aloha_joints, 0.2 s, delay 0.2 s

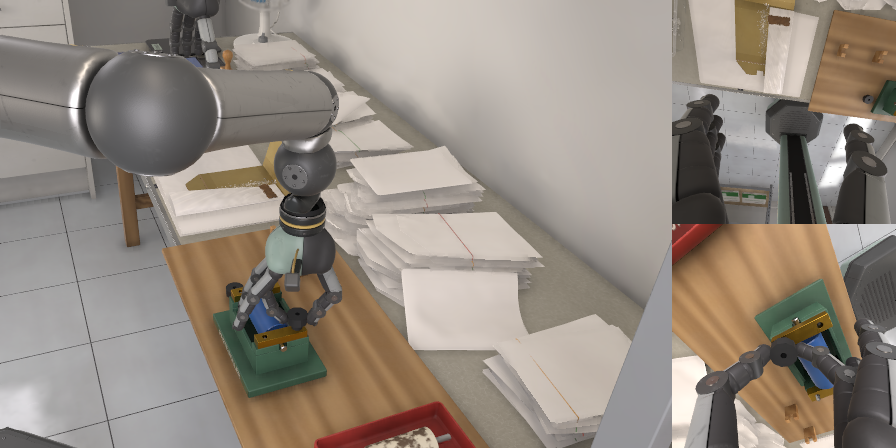R joints 98 55 -113 99 -73 2 -18, 512 -349 115, -1 -1 -100, -88 48 1, 22, tips 0 -21 144, 23 79 145, 0 19 146, -23 77 145. L joints 129 22 -123 98 -69 33 -109, 543 133 320, 0 0 -100, 0 -100 0, 126, tips 0 76 145, 23 -74 147, 0 -74 147, -23 -74 147. Torso joints 727. Base. Camera 175 -1005 726, 43 73 -53, 88 -48 6
[2.248, 0.388, -2.142, 1.709, -1.206, 0.574, -1.895, 1.00, 0.000, 0.076, 0.145, 0.023, -0.074, 0.147, 0.000, -0.074, 0.147, -0.023, -0.074, 0.147, 1.705, 0.959, -1.974, 1.726, -1.281, 0.033, -0.315, 0.18, 0.000, -0.021, 0.144, 0.023, 0.079, 0.145, 0.000, 0.019, 0.146, -0.023, 0.077, 0.145, 0.727, 0.000, 0.000, 0.000]

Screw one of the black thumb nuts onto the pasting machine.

[2.248, 0.387, -2.142, 1.707, -1.206, 0.574, -1.896, 1.00, 0.000, 0.076, 0.145, 0.023, -0.074, 0.147, 0.000, -0.074, 0.147, -0.023, -0.074, 0.147, 1.703, 0.957, -1.975, 1.722, -1.277, 0.032, 0.601, 0.06, 0.000, -0.012, 0.141, 0.023, 0.080, 0.145, 0.000, 0.004, 0.141, -0.023, 0.078, 0.145, 0.728, 0.000, 0.000, 0.000]
